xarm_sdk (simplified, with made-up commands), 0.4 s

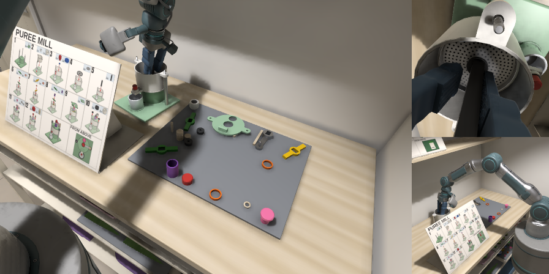R 677 252 124, 3 28 -96, -100 9 -1, 22. Base. Camera 113 -322 546, 64 36 -68, 54 -84 6
arm.set_servo_cartesian([677.2, 252.1, 124.3, -179.6, 16.1, -95.2])
arm.set_gripper_position(209)
base.move(0.0, 0.0, 0.0)

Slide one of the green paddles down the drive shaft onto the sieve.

arm.set_servo_cartesian([675.1, 252.5, 168.4, -179.6, 16.1, -95.2])
base.move(0.1, -0.3, 0.0)
